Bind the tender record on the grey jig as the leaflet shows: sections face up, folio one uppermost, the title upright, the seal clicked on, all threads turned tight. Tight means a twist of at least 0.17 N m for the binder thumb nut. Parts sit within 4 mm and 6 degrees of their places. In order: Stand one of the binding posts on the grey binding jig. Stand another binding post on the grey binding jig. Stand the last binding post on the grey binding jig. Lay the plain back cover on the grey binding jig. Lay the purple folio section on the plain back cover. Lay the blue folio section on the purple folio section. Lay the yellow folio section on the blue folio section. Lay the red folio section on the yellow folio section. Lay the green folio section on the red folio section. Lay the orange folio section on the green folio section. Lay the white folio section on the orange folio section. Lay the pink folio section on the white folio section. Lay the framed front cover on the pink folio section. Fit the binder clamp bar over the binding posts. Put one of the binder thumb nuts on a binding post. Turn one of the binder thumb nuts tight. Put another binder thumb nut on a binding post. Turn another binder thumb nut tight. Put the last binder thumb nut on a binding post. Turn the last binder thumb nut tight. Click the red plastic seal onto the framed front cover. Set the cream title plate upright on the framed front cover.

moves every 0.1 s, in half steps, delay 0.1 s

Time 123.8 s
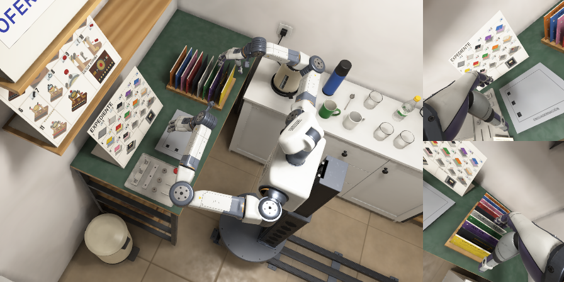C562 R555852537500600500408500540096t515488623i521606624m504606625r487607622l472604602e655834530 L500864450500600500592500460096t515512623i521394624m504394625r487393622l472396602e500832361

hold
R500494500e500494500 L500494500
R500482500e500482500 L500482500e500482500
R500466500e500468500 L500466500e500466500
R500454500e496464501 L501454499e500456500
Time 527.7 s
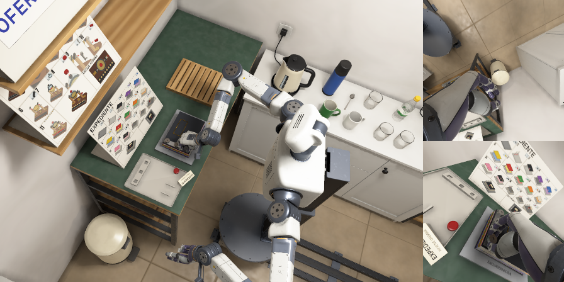C562 R504898442499600501419498558013t516534624i524558624m507565625r490543556l478542551e552830504 L491881311407531519469405504010t515466624i524441625m507440625r490460566l479461559e581810254

R503500505504604498500t506520492i498496498m499486494e449520428
R508500507503588496500t499512496i499499500m499484493e457490442
R514500504501556497500t494506498i499498500m499488496e471486459
Rt493502500m499489497e490494485
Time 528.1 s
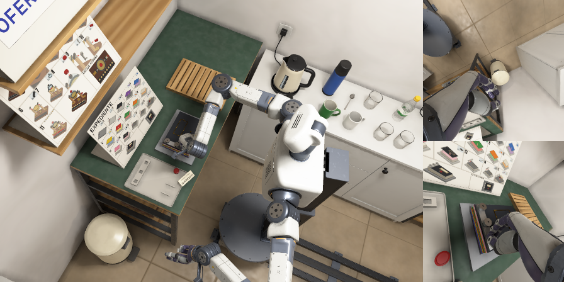C562 R502898443500600502468498595000t525547619i522557624m507563625r490543556l478542551e543831491 L490881311407531519469405504010t515466624i524441625m507440625r490460566l479461559e581810254

R515502499501504497500t492502500m499490497
Rt491499501i500499500m499491497
Rt492497502i501500500m499492497
Rt491493502i501502500m499495498r500499501l500499501
Rt490484504i501507501m499501499r500498505l501498503
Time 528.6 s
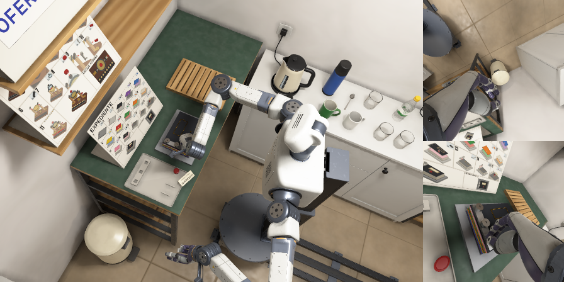C562 R502898443500600503470497595000t526547620i523558625m507563626r490543556l478542551e543830491 L490881311407531519469405504010t515466624i524441625m507440625r490460566l479461559e581810254

Rt489477504i500510501m500506499r500499506l500499505
Rt489476505i500509501m500507500r500498508l501499507
Rt487479502m500506500r500499505
Rt495492500i500502500m500502500l501499503
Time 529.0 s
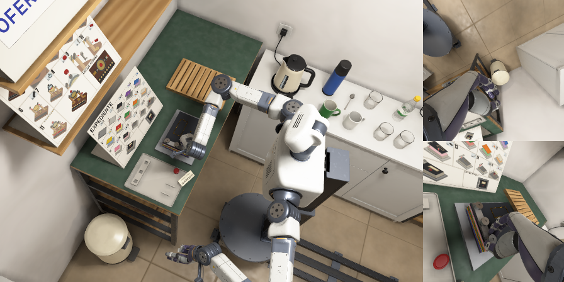C562 R504898443501600503470498595029t517525624i524569626m506569625r490540564l478540558e543831491 L491881311407531519469405504010t515466624i524441625m507440625r490460566l479461559e581810254

Rt499499500r500500501
R497500499t501503500
R499498498500492500500e496480502
R501496497500478500500t501502500e496466505
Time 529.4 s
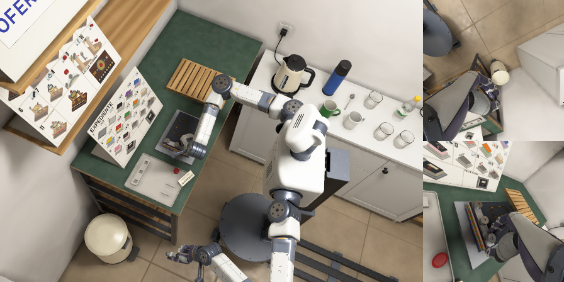C562 R504898443502600503470498595034t514522624i524570626m506571625r490540566l479539559e543831491 L491881311407531519469405504010t515466624i524441625m507440625r490460566l479461559e581810254

R502498499500448500500e508456527
R501500502500416500500
R502500504500400500500
R504500503500400500500
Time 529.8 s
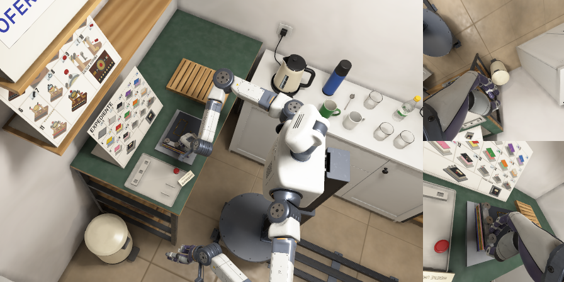C562 R504898443500600503436498577032t515524624i524570626m506571625r490540566l479539559e545823496 L491881311407531519469405504010t515466624i524441625m507440625r490460566l479461559e581810254

R503500501500408500500
R503498501498422501500
R500498500498452501500
hold
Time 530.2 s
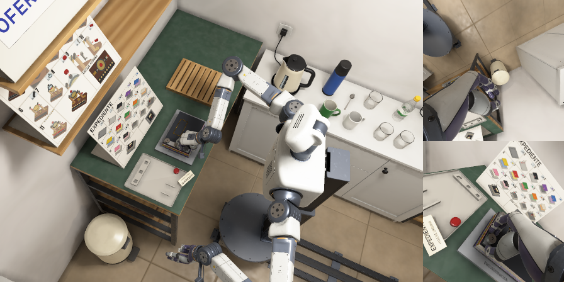C562 R505898443498600503401498516032t515524624i524570626m506571625r490540566l479539559e556817511 L491880311407531519470405504010t515466624i524441625m507440625r490460566l479461559e581810254

hold
hold
hold
R499500503t500504500i500494500m500495500
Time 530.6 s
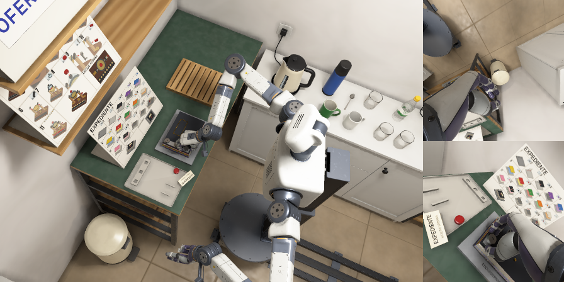C562 R505898443498600503401498513032t515524624i524570626m506571625r490540566l479539559e557817511 L491881311407531519469405504010t515466624i524441625m507440625r490460566l479461559e581810254

R497500504t500505500
Ri500494500m500495500
R500502500t500504500i500495500m500495500
R500502500t500504500i500499500m500495500
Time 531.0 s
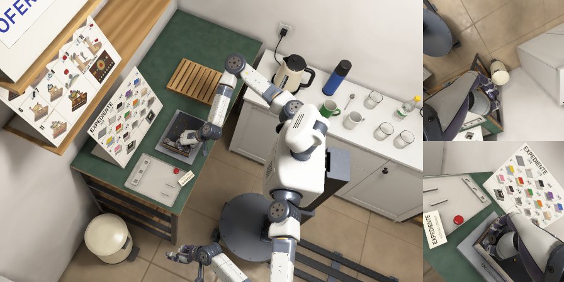C562 R504898444498600503401498513023t515528624i524565626m506566625r490540566l479539559e557817511 L491881311407531519469405504010t515466624i524441625m507440625r490460566l479461559e581810254

R500502500500508500500t500504500m499500500
R500502500500542500500t501514496i499491497m500493497r500500499l500500499e471508472
R499502498499578498500t503527489i497483494m499487494r500500497l500500497
R496502497499602498500t504528488i497482493m500486493l501500497e444538430
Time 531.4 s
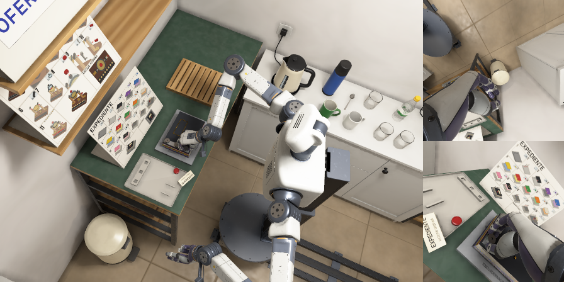C562 R504898444498600503403498526018t514531624i524564626m506563625r490540566l479539559e554818509 L491880311407531519469405504010t515466624i524441625m507440625r490460566l479461559e581811254

R497500499502610499500t507528489i497482494m499485494r500500497
R498500501502604499500t511526490i497486495m499486494r500500497l501501497e457542430
R502500499502586499500t516524492i497490497m499487495e468524445
R502498499500552500500t518519494i497492497m500491496r500500497l500500498
